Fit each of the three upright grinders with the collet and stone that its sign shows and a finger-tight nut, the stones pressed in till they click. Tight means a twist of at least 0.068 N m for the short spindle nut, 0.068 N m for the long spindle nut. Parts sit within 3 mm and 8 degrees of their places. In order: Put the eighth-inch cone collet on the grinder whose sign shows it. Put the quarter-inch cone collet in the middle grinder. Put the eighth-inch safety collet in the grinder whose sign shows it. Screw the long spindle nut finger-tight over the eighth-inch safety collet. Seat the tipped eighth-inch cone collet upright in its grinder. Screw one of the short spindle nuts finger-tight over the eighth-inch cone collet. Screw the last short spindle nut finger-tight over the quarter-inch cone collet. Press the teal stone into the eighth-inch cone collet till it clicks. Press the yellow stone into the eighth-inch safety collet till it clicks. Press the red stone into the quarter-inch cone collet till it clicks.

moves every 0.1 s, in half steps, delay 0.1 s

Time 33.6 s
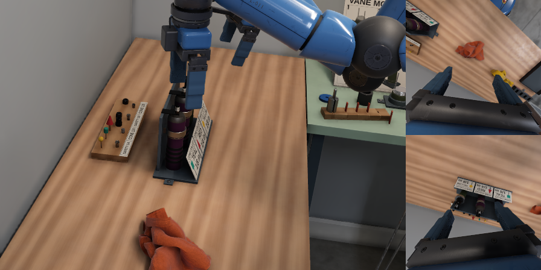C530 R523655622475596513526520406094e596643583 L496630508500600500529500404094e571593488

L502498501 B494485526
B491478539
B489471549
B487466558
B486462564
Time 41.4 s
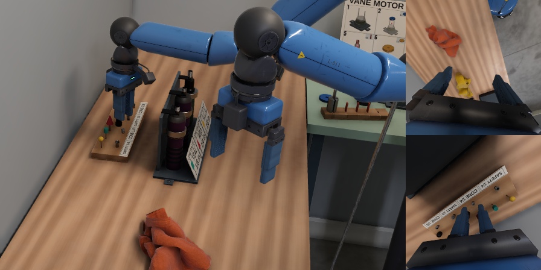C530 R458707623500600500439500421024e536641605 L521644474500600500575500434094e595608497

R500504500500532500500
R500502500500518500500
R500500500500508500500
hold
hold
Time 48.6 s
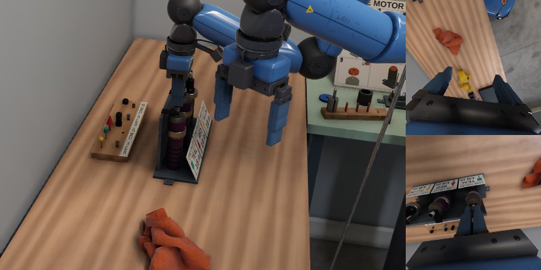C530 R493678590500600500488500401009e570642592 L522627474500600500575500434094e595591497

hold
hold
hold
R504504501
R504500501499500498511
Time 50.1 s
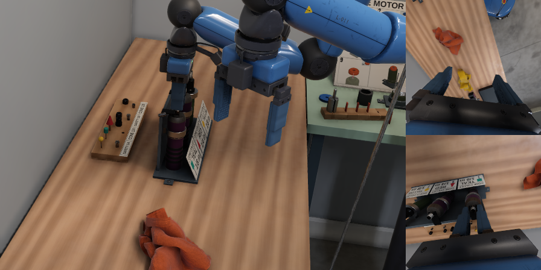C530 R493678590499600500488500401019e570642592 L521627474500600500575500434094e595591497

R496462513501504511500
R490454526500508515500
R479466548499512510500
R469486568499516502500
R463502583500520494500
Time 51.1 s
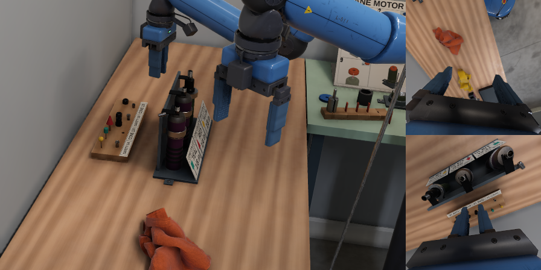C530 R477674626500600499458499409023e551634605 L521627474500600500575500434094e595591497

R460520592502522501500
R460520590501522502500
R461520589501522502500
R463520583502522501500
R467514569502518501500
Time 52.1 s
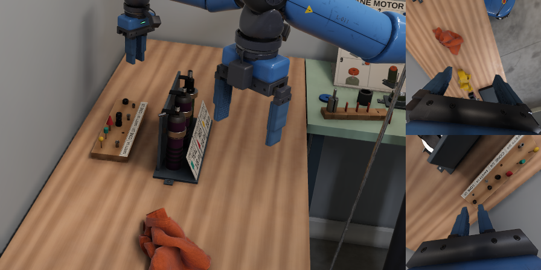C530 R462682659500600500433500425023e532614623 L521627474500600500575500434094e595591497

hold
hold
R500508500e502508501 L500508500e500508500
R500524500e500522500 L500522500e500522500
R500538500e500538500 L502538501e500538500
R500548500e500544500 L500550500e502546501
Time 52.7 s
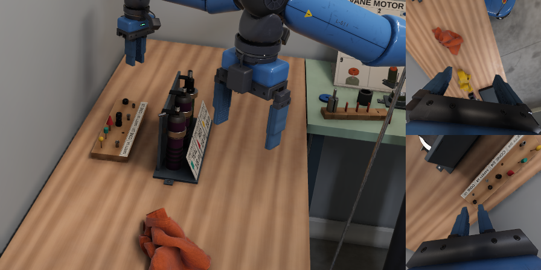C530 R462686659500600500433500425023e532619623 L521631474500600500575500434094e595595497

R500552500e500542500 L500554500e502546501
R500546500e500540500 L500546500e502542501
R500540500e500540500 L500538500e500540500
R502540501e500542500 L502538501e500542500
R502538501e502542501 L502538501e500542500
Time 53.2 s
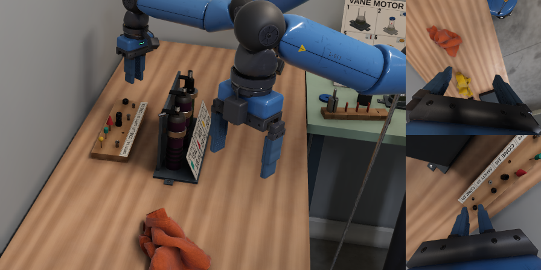C530 R462699659500600500433500425023e532630624 L521644474500600500575500434094e595608497

R500530500e502544499 L500532500e498536499
R500516500e502532499 L501516498e498524499
hold
hold
hold
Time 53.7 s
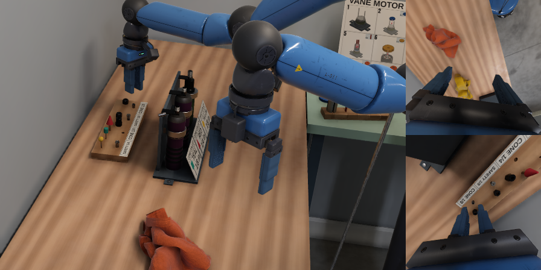C530 R462704660500600500433500425023e533637623 L521649474500600500575500434094e595613497

hold
R500510500
R500522500
R500538500
R500548500
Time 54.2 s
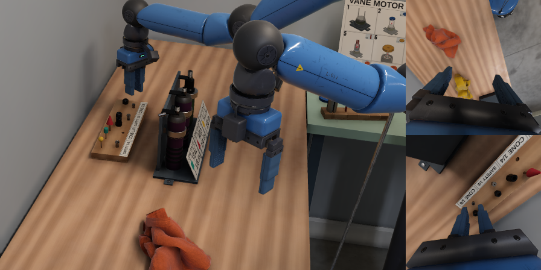C530 R462708660500600500433500425023e532636624 L521650474500600500575500434094e595613497

R500540500
R500526500
R502516501
R500508500
R500502500
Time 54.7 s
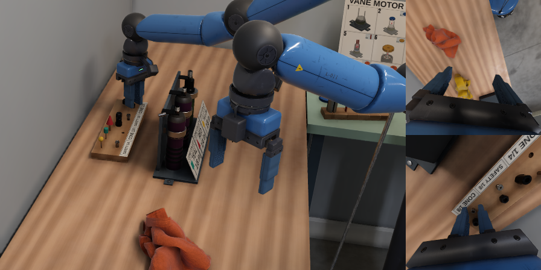C530 R462716660500600500433500425023e529632625 L521650474500600500575500434094e595613497

hold
hold
R502500501500500500477
hold
R500498500
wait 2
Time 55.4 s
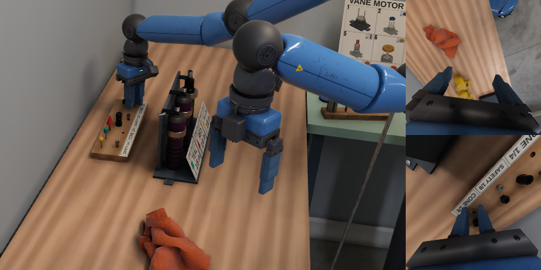C530 R462717660500600500433500425015e529633625 L521650474500600500575500434094e595613497

hold
hold
hold
R500496500e500496500 L500496500
R500484500e500484500 L500484500e500484500
R502468501e502470501 L500468500e500468500
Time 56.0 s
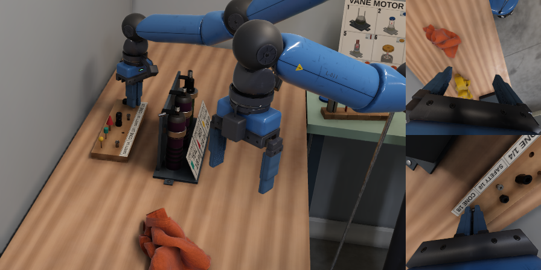C530 R462715660500600500433500425008e529631625 L521648474500600500575500434094e595611497

R502454501e504464499 L502454501e500458500
R502448501e505466497 L502448501e498456499
R502452501e504466499 L502452501e498458499
R500462500e500462500 L500462500e500462500
R501466498e500462500 L500466500e500464500
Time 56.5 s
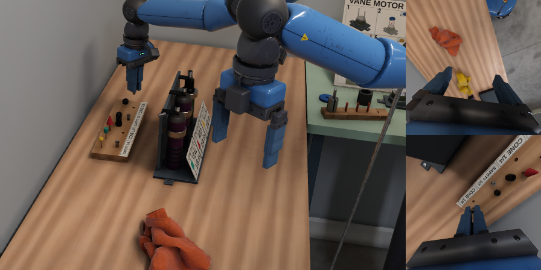C530 R462702660500600500433500425008e530621625 L521635474500600500575500434094e594600497

R501464498e500462500 L500464500e500462500
R500462500e499458502 L500464500e500462500
R500470500e495452503 L502472501e502466501
Re495466503 L502486501e502480501
R500496500
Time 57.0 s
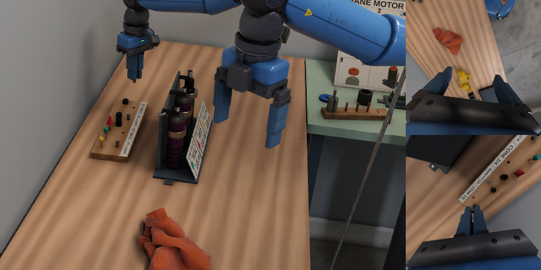C530 R462695660500600500433500425008e529610625 L521628474500600500575500434094e595591497

hold
hold
hold
R502488501
R505476497500498500500
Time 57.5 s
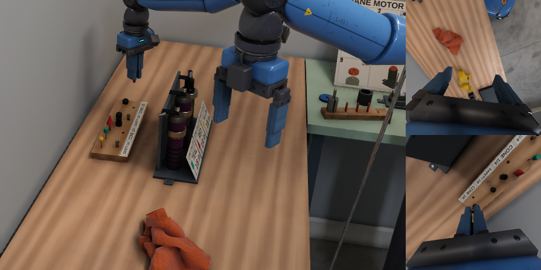C530 R462694659500600500433500425008e530611625 L521628474500600500575500434094e595591497

R510460486500494500500
R521448473500488500500
R535446454500480500500
R546450438500474500500
R552458430498470499500
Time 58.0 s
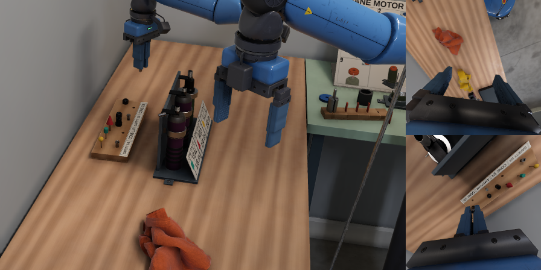C530 R469681650499600501445500416008e542626616 L521628474500600500575500434094e595591497

R556466425499468498500
R559474422499468498500
R557478421500470500500
R556482423499470502500
R553486428501472502500
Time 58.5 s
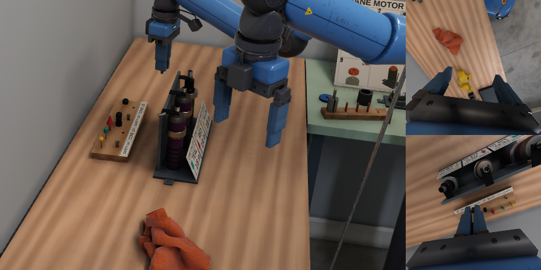C530 R485674629498600501472500404008e558638604 L521628474500600500575500434094e595591497

R546488438503476505500
R537490453502482509500
R524494468500488506500
R514498481501492502500
R507500492
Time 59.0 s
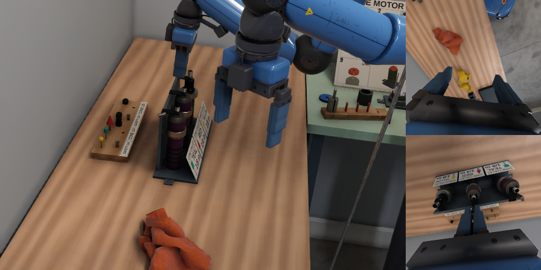C530 R494671618493600502487501401008e570642598 L521628474500600500575500434094e595591497

hold
R500498500
hold
hold
hold
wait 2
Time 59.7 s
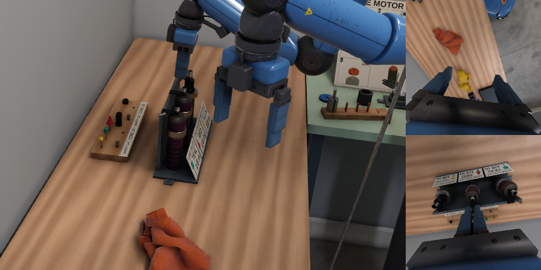C530 R494671617493600502487501401008e570643598 L521628474500600500575500434094e595591497

R506508500
R513514498499500498500
R516518496497500495500
R513520498498500493500
R506522500498500493500
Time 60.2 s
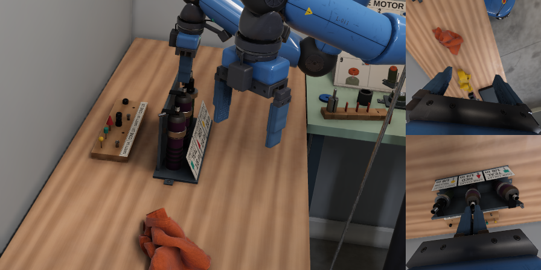C530 R497675617496600501487500401008e572643598 L521628474500600500575500434094e595591497

R502520501498500493500
R500518500
R500514500501500498500
R500508500
hold
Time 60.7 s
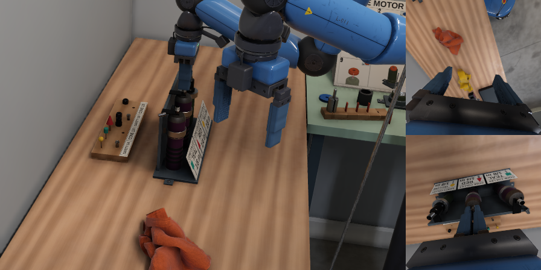C530 R497679617500600500487500401008e571643598 L521628474500600500575500434094e595591497

hold
hold
R500504500498500499510
hold
hold
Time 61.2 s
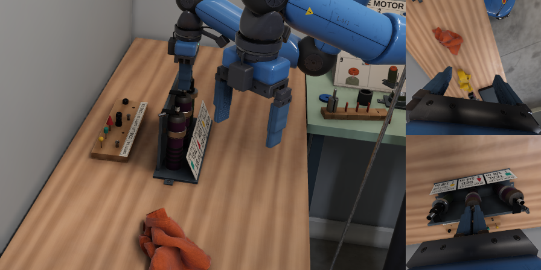C530 R497679617500600500487500401008e571643598 L521628474500600500575500434094e595591497

hold
hold
hold
hold
hold
R502488499502500501504
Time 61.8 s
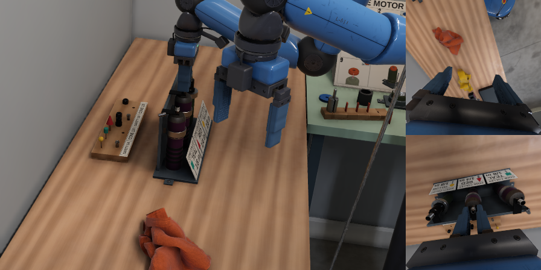C530 R496680617500600500487500401018e571643598 L521628474500600500575500434094e595591497

R500476500501500502500
R489464507502504509500
R476456516502510513500
R463468526502516507500
R450488535499520498500
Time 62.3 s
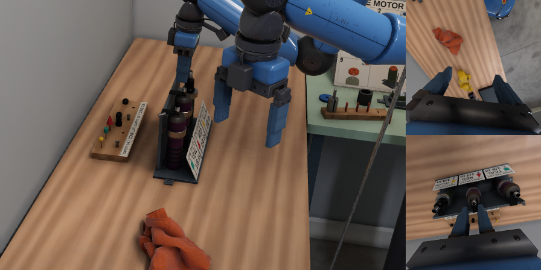C530 R493671619493600502482500402022e567642600 L521628474500600500575500434094e595591497

R440514540496528493500
R432534544497532491500
R432548546498534493500
R434556547499534498500
R437558544500532500500
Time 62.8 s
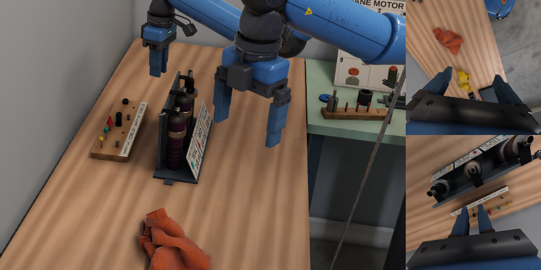C530 R476679631501600500455500411022e549633607 L521628474500600500575500434094e595591497

R442554539501530502500
R452546534501526502500
R460538528501522502500
R473526519501514502500
R484514510500508500500
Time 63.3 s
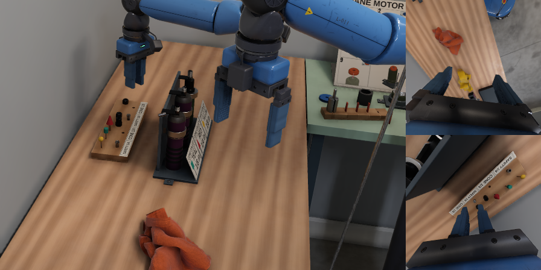C530 R462692640500600500435500424022e536622613 L521628474500600500575500434094e595591497

hold
R500500500
hold
R500500500
hold
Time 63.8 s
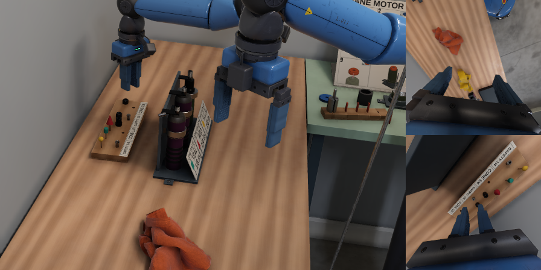C530 R461693641500600500433500426022e534620614 L521628474500600500575500434094e595591497

hold
R500510500e502512499 L500510500e500510500
R500526500e502530499 L500526500e500526500
R502540501e502544499 L502540501e500542500
R500542500e502546499 L500542500e500544500
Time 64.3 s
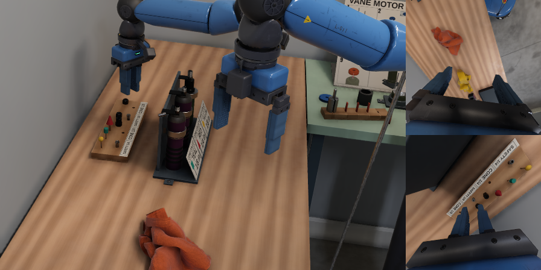C530 R461699641500600500433500426022e534626614 L521633474500600500575500434094e595596497

R500538500e502540499 L500538500e500538500
R500522500e501524498 L500522500e500522500
hold
hold
hold
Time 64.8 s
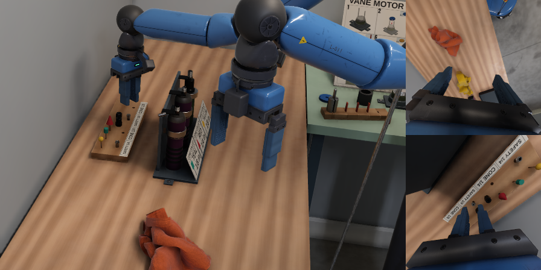C530 R461704641500600500433500426022e534632614 L521638474500600500575500434094e595602497

hold
hold
R500510500500504500500
R500522500500506500500
R500534500500510500500
